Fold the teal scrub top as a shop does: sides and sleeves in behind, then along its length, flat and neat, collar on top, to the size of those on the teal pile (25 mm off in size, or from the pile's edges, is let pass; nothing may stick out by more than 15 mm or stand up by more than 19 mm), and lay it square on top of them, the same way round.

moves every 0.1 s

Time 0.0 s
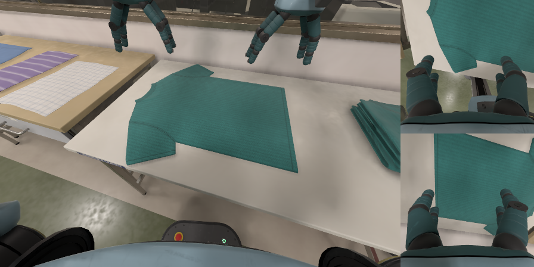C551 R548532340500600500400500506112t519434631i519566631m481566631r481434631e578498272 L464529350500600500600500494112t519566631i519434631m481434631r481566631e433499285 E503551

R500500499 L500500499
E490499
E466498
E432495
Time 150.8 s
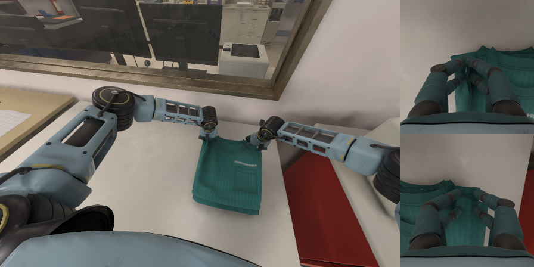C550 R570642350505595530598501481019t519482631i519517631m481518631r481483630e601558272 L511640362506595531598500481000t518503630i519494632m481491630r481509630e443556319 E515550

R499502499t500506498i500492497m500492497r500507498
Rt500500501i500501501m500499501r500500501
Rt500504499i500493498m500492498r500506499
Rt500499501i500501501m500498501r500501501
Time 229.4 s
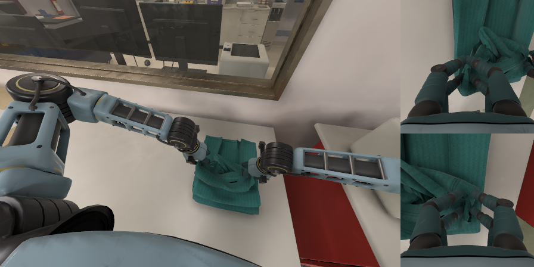C550 R554630307504597524599500484011t519485630i519513629m481513629r481487629e614551258 L500620317524596516596479481000t519503631i519495632m481491630r481507630e415544312 E515550

R498499499t500500502i500501502m500500502r500500502
Rt500505498i500491497m500491497r500509497
Rt500513494i500480490m500480490r500520490
Rt500502501i500499502m500500502r500500502
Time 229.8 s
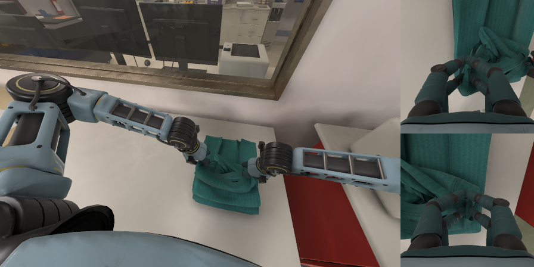C550 R553630307504597524599500484000t519492627i519504626m481508629r481492629e614551259 L500620317524596516596479481000t519503631i519495632m481491630r481507630e415544312 E515550

Rt500505498i500492497m500488495r500512495
Rt500498503i500506504m500505502r500495502
Rt500505498i500492497m500489495r500511495
Rt500498502i500506503m500503501r500497501
Rt500505498i500492497m500489496r500511496
Rt500501501i500500502m500503501r500497501
Rt500502501i500499502r500497501
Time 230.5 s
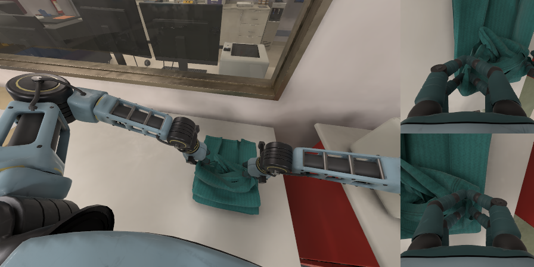C550 R553630307504597524599500484000t519492630i519506630m481509630r481491630e614551259 L500620317524596516596479481000t519503631i519495632m481491630r481507630e414544312 E515550

Rt500502501i500499502
Rt500504501i500496501m500502501
Rt500505500i500495500
Rt500506499i500494499
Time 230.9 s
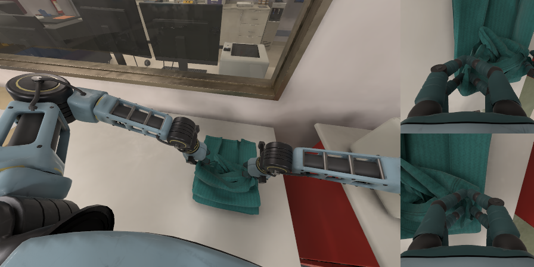C550 R553630307504597524599500484000t519493632i519506633m481512631r481489631e614551259 L500620317524596516596479481000t519503631i519495632m481491630r481507630e415544312 E515550

Rt500508496i500489495m500492497r500508497
Rt500520488i500470480m500473485r500526485
Rt500530478i500457462m500460469r500539470
Rt500533475i500454455m500458463r500541464
hold
Rt500531476
hold
R499499500 L500499500
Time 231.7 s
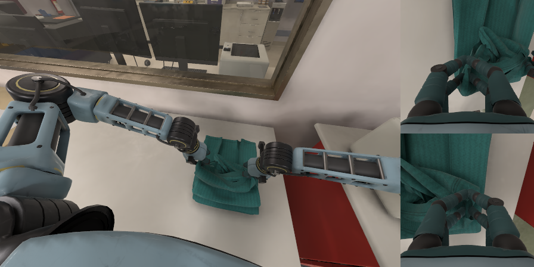C550 R553630307504597524599500484000t519497630i519505632m481508630r481492630e614551259 L500620317524596516596479481000t519503631i519495632m481491630r481507630e414544312 E515550

R500494501e500495502 L501496502501500501500
R501488502e501492500 L503492504501500502500
R502482504e501489499 L504489507501500503500e506495503
R503479506 L506487509501500503500e510492503
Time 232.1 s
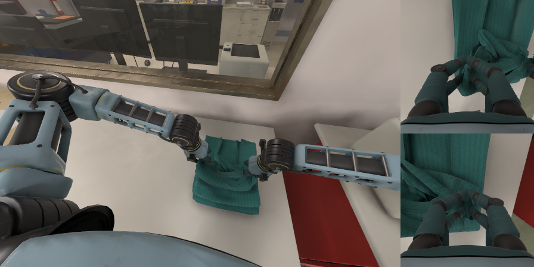C550 R554627309504597524599500484000t519497630i519505632m481508630r481492630e614549259 L501618319522596517596481481000t519503631i519495632m481491630r481507630e416543312 E515550

R503477509500501501500 L507486512502500504500e512492504
R504477511 L508485514502500504500
R505477513 L508487516502499504500
R505480515500501501500 L508490516502499504500
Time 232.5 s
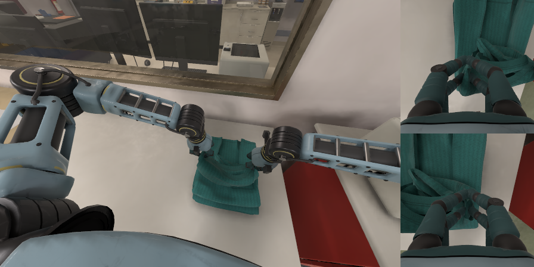C550 R555619312503597524599501483000t519497630i519505632m481508630r481492630e614546258 L504613324518597519597486481000t519503631i519495632m481491630r481507630e420540314 E515550

R506482517501501501500 L509493517502500504500
R506484518501501501500 L509495518502500504500
R507486520501501502500 L509496519502500504500
R508488521 L509497519502500503500
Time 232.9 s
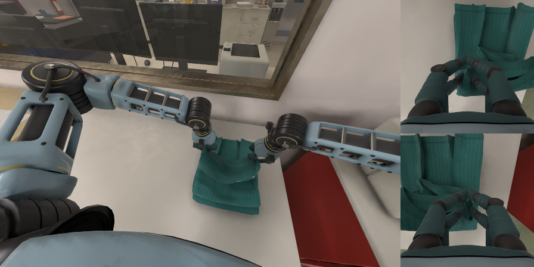C550 R557614319502597524598503482000t519497630i519505632m481508630r481492630e614544258 L507612330513597521598491480000t519503631i519495632m481491630r481507630e425539315 E515550

R508490522501501502500 L508498518502500503500
R508492521 L507498517
R507494520501501501500 L506499515502500502500
R506496517500501501500 L506499514
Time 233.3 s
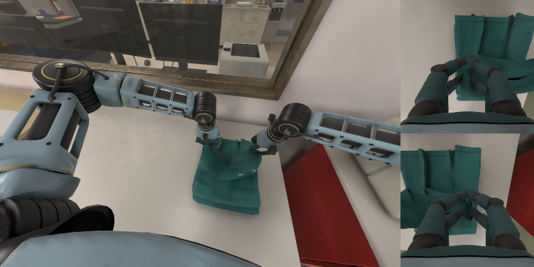C550 R560612326500597525598505481000t519497630i519505632m481508630r481492630e613544259 L509611336511597522598494480000t519503631i519495632m481491630r481507630e429539316 E515550

R504497512 L504499509r500458462
hold
hold
hold
hold
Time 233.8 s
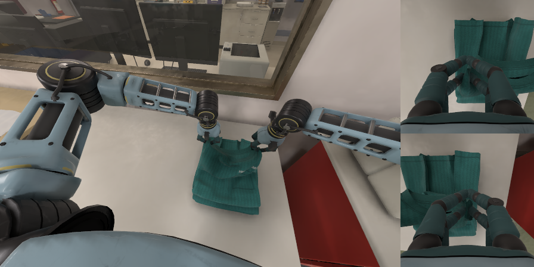C550 R561611328500597524598505480000t519497630i519505632m481508630r481492630e612544260 L510611338510597523598494480000t519503631i519495632m481491630r481507630e431539316 E515550

hold
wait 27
R501502504501500499500 L501501504501499501500
R502505509 L503503509501499502500
R503508514501500498500 L505506515502500502500
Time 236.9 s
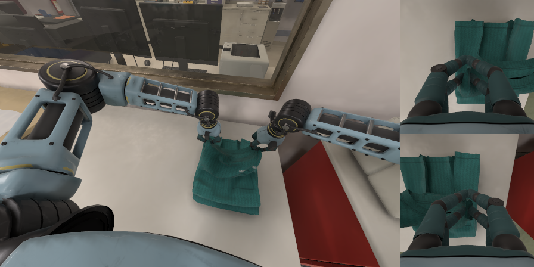C550 R561612329500597525598505480000t519497630i519505632m481508630r481492630e612544261 L510612339509597524598495481000t519503631i519495632m481491630r481507630e432539317 E515550

R504510518501500497500 L506508519502500502500
R505512520501500497500 L507511521502500502500
R505514521502500497500e488503514 L507513521503500502500
R505516521502500497500 L506515521503500502500
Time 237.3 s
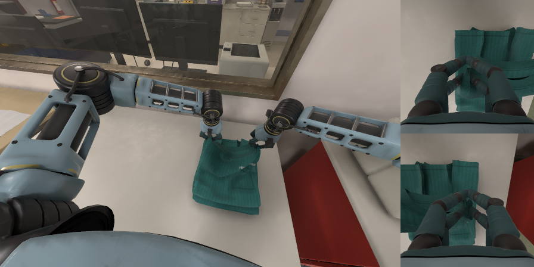C550 R562615335503597525598502480000t519497630i519505632m481508630r481492630e609546264 L512614345507597525598498480000t519503631i519495632m481491630r481507630e436541318 E515550

R504517521502500497500 L505516521503500502500
R504519519502500497500 L504518520503500502500
R504520518503500497500 L504519519503500502500m500543462
R504520516503500497500 L504519517503500502500
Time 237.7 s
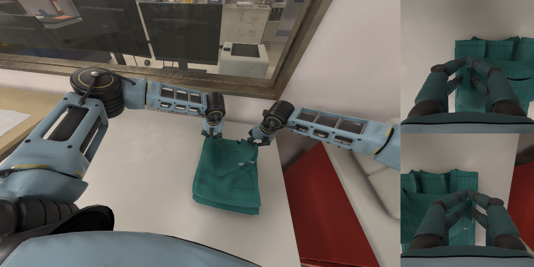C550 R564622342506596527598499480000t519497630i519505632m481508630r481492630e605548268 L514621353504596528598501480000t519503631i519495632m481491630r481507630e441544318 E515550

R503520514 L503519515503500501500
R503518512502500498500 L502518512503500501500
R502516509 L501516509
R501510506 L501510505e508505500
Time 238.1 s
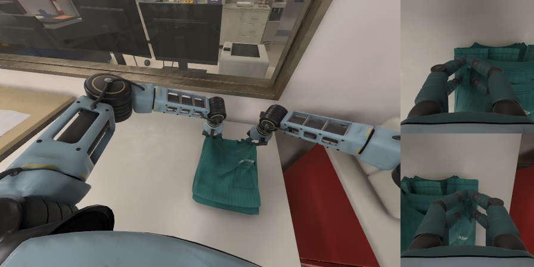C550 R565628347508595529598497480000t519497630i519505632m481508630r481492630e602551271 L515627357503595530598503480000t519503631i519495632m481490630r481507630e445548318 E515550

R500505502501500499500 L500505502e505502500
Le503500500
hold
hold
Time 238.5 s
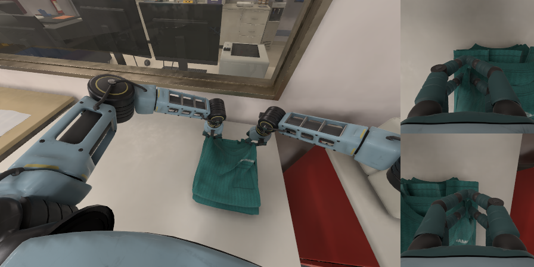C550 R565630348509595530598497480000t519497630i519505632m481508630r481492630e601552272 L515628358503595531598503480000t519503631i519495632m481490630r481507630e446548318 E515550

hold
R501501501500500501500 L499502501500500499500
R502503503501500502500 L498504502500500497500
R503506505501500504500 L497507504499500495500
R504507505501500506500 L495508505499500493500
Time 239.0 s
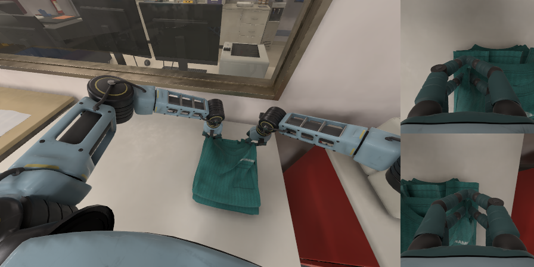C550 R566631349508595530598498480000t519497630i519505632m481508630r481492630e602553272 L515629359505595531598502480000t519503631i519495632m481490630r481507630e445549319 E515550

R505507505502500507500 L494509506499500491500
R506507505502500509500 L493509506498500490500
R507508505502500510500 L492509506498500489500
R508507504502500511500 L491507506498500489500
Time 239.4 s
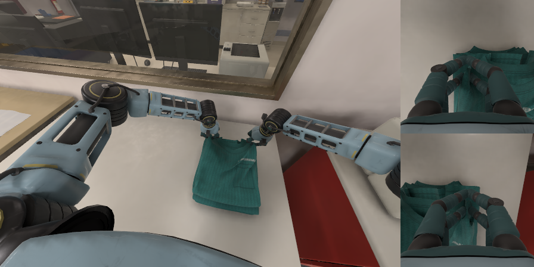C550 R568634351499595532598508480000t519497630i519505632m481508630r481492630e603555270 L513633361515595529598490480000t519503631i519495632m481491630r481507630e439552318 E515550

R509506503503500512500 L490506506498500489500
R510505502503500512500 L489505505498500489500
R510504501503500512500 L489504504498500489500
R509503501503500510500 L490503503498500491500
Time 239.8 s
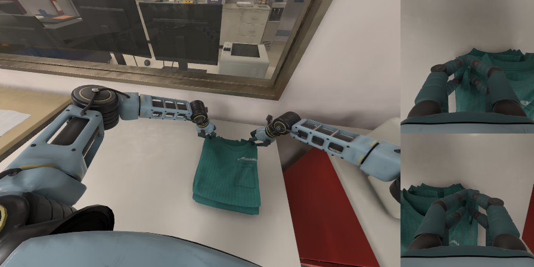C550 R570636352486593534596521481000t519497630i519505632m481508630r481492630e606559266 L511635363527593526596478480000t519503631i519495632m481491630r481507630e432554317 E515550

R505502500502500507500 L492502502499499494500
hold
hold
L499499499500500499500
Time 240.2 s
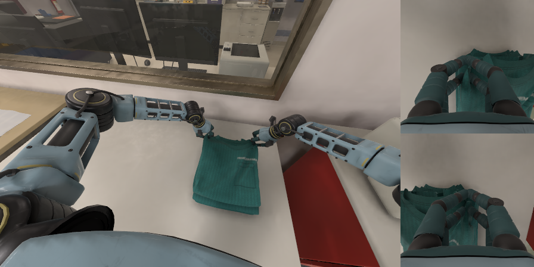C550 R572636352480591536594527481000t519497630i519505632m481508630r481492630e608560265 L509635364531591526594473481000t519503631i519495632m481491630r481507630e429555317 E515550

hold
hold
hold
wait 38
R501502498500500502500 L499502498500500498500
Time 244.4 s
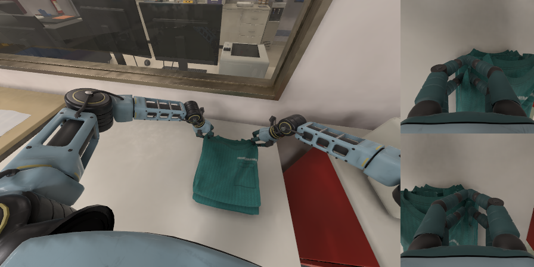C550 R572636352480591536594528481000t519497630i519505632m481508630r481492630e608560265 L509635364532591526594472481000t519503631i519495632m481491630r481507630e429555317 E515550

R501504497501500504500 L498504497499500497500
R502506496 L498506497499500497500
R501505496t500530477i500455456m500459464 L498505498t500469476m500542463r500458462
R502503497t500522485i500463470m500467476r500533476 L497503498t500477484i500537470m500535475r500466475
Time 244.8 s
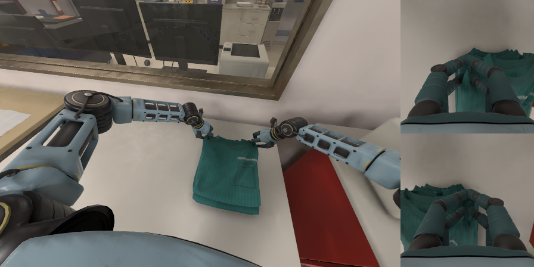C550 R572638352477590536593531481000t519497630i519505632m481508630r481492630e608562263 L509637363534591525593470481000t519503630i519495632m481491630r481507630e427557316 E515550

R503501497t500505496i500486490m500486493r500514493 L496501499t500494495i500515489m500516492r500486492
R504499498500500499500t500487501i500510499m500508501r500492501 L495499499t500513500i500490498m500494500r500508500
R505498498499500498500t500492500i500508499m500505501r500495501 L495498500501500502500t500508501i500493499m500497501r500505501
R504494498499500496500t500486501i500515500m500515501r500486501 L495495500501500504500t500514501i500485500m500486501r500515501
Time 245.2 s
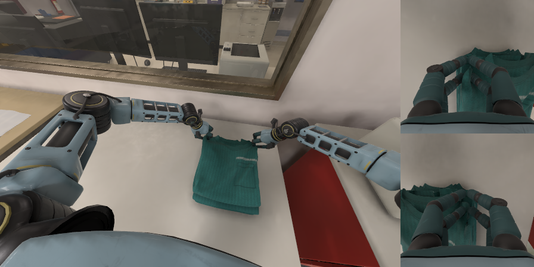C550 R573638351478591536593530481004t519488630i519509631m481511630r481488630e609562263 L507637363534591525593470481004t519511630i519491630m481489630r481511630e426557316 E515550

R503490498499500495500t500494501i500508501m500508501r500492501 L496491500501500506500t500507501i500491501m500492501r500509501
R500483498498500492500t500492500i500509500m500509500r500491500 L498484499501500509500t500508500i500490500m500491500r500509500
R498476497496499489500m500504500r500496500 L501478498500501512500m500496500r500504500
R494472496494499487500 L503474496499501514500i500496500r500502500
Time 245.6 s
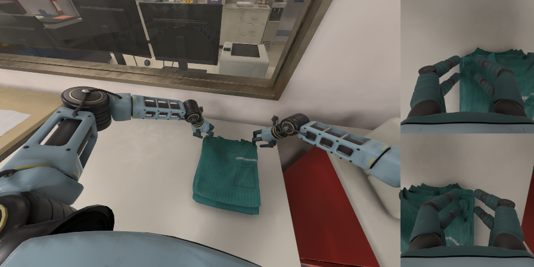C550 R574634351485593534596523481024t519479631i519520631m481521631r481479631e609558264 L506633363526593526596478481025t519521631i519480631m481479631r481522631e428554317 E515550

R493471494492499486500 L503473494498501515500
R492475493492500487500i500501500 L504476493498500514500
R492481493494500489500 L503481493499500512500
R494489494496500493500 L502489494499500508500
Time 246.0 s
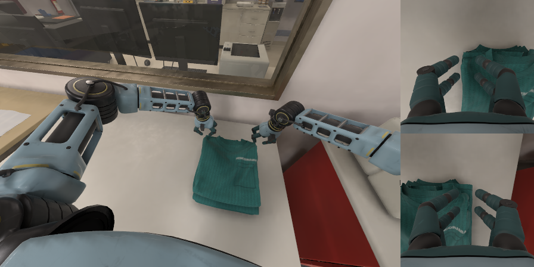C550 R572626349498596526598507480027t519478631i519522631m481522631r481478631e606552268 L507626362512596524598493481027t519522631i519478631m481478631r481522631e435548318 E515550

hold
L500498498500500502500
R499499499
hold
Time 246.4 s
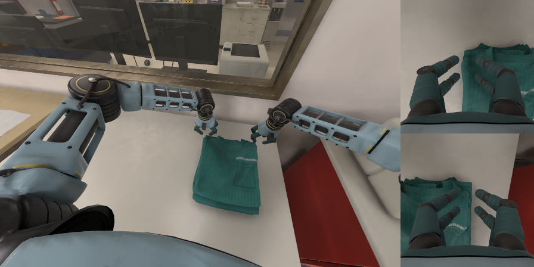C550 R571625348501597524598504480027t519478631i519522631m481522631r481478631e605551269 L507624361508597523598497481027t519522631i519478631m481478631r481522631e436547318 E515550

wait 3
L500500499
L501500499
hold
hold
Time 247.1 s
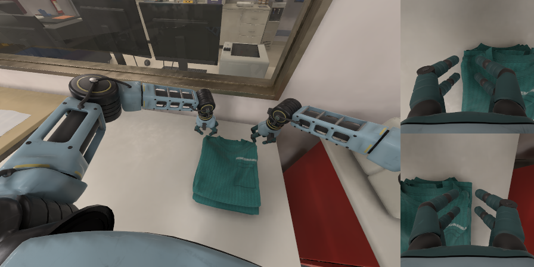C550 R571625348501597524598504480027t519478631i519522631m481522631r481478631e605551269 L508625361508597524598497481027t519522631i519478631m481478631r481522631e437547318 E515550

hold
hold
R496499488499500499500 L498499487499500500500
R493498477 L497498476499500501500e495492499
R490498466498500498500 L496498465499500502500
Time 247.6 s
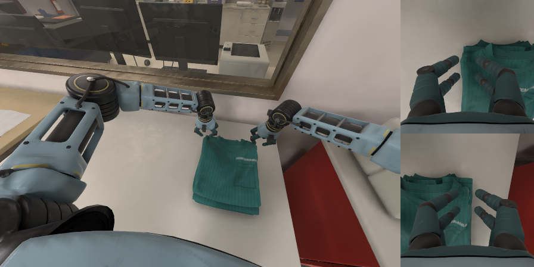C550 R570625344502597524598503480027t519478631i519522631m481522631r481478631e606551267 L507624357507597523598497481027t519522631i519478631m481478631r481522631e436547318 E515550

R489497461498500498500e512491488 L496498459499500503500e496493499
R488498460497500498500 L495498459498500503500e495495499
R489498464 L495498463e495496499
R492499474 L496499474498500502500
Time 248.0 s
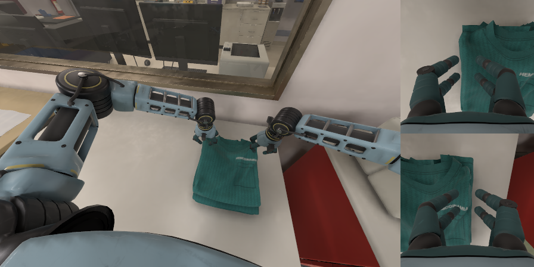C550 R567624333504598522598501480027t519478631i519522631m481522631r481478631e610548264 L506624345505597522598499481027t519522631i519478631m481478631r481522631e433544318 E515550

R495499486498500500500 L498500485
hold
hold
R500500499
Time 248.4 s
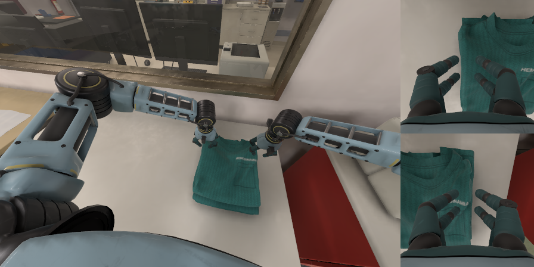C550 R566624330504598520598500480027t519478631i519522631m481522631r481478631e611548263 L506624342504598521598500481027t519522631i519478631m481478631r481522631e433544317 E515550

hold
R499499492 L498499493
R496499482499500500500 L496499483499500500500
R494499471 L494500472
